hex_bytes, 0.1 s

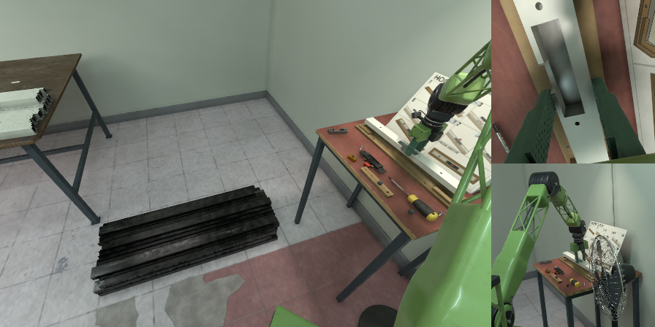R 676 617 677, 2 100 1, 94 -3 33, 40. Camera 1519, 0 71 71, 100 0 0

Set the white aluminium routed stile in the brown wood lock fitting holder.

7F87EE80978581E81BB6D
